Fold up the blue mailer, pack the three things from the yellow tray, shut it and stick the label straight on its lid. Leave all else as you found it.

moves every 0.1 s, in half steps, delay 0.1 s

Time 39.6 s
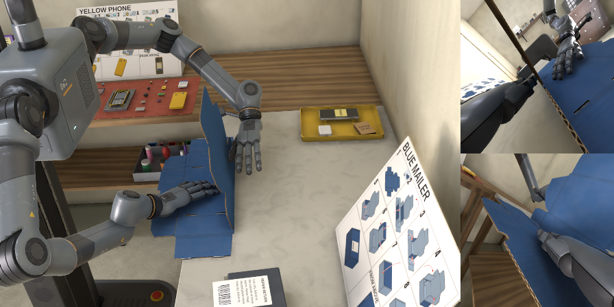C533 R448733530525593528575463555027t558603574i533642597m506652602r478644597e387666426 L494718562509595470509530595028t558397574i533358596m506347602r478356597e434645647

Rr501492508 L462532501504510468500t506502500
Rm500498502r501492508 L480526500500508476500
Rm500499502 L490520501t506502500
Lt509504500
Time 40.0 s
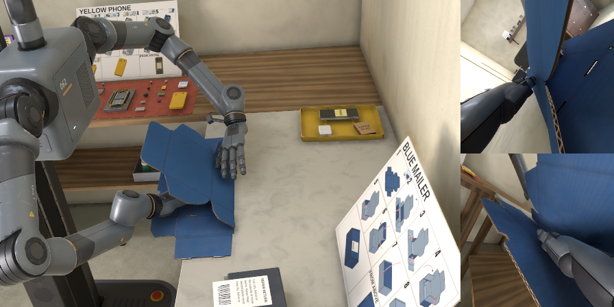C533 R448733530525593528575463555027t558603574i533643596m506652602r478643598e387666426 L488721562524592469518527595026t553395574i533358596m506347602r478356597e427646652

hold
Rm500495505r501493508 L504506500504500504500t511504501
Rm500495506 L514494501505496518500
Rm500496504 L536488499500494528500
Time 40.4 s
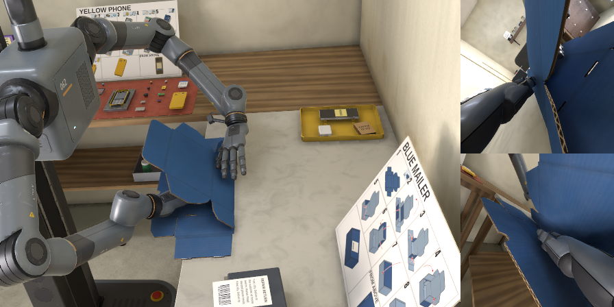C533 R448733530525592528575463555028t558603574i533643596m506652602r478644598e387666426 L488721562519593469516528595027t555396574i533358596m506347602r478356597e427647652

Rm500497503r501493507 L558488498494494531500t507504500
Rm500497503 L566502495490494531500
Rm500499501r501494506 L560516493488496529500t503502499
Rm500499500 L546526493488494529500t501500499
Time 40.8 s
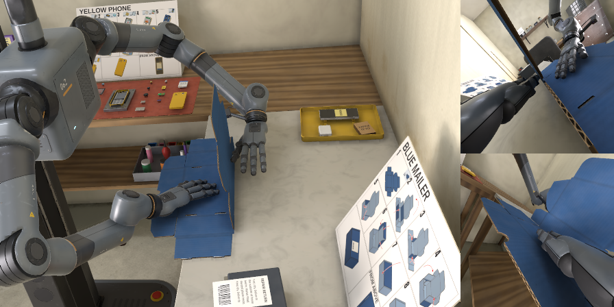C533 R448733530526592528575463555028t558603574i533643596m506652602r478644598e387666426 L499720561499593465504536593031t563400574i533358596m506347602r478356597e436648644

Rm500499500 L534530493490492529500t494496500
L520524496494494521500t492496500
Rm500498502 Lt496498500
Rm500499501 L502502500500498502500t499499500
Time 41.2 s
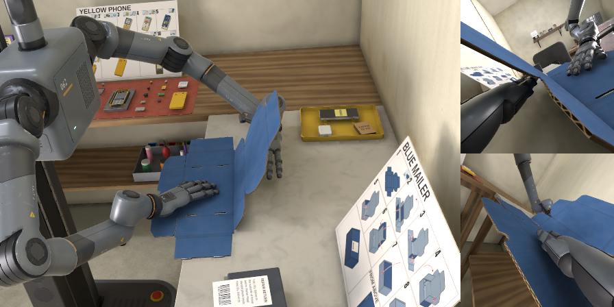C533 R448733530525593528575463555028t558603574i533643596m506653601r478644597e387666426 L504725560484589458494542591028t558397574i533358596m506347602r478356597e442656631

hold
hold
R502502496 L504504528500496500500
R500492496 L509508566500490502500
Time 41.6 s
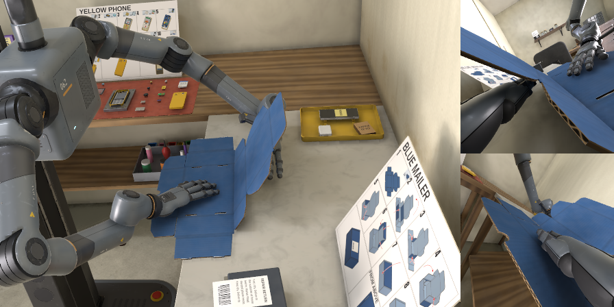C533 R448733530525593528575463555028t558603574i533643596m506652601r478644598e387666426 L504725562484589458492542591028t559397574i533358596m506347602r478356597e441656632

R500484496r501494506 L513508587498484502500
R500478498m500501500 L511508591498484502500
R500474498 L511508591498484502500
R498476498r500503497 L511510587498484504500
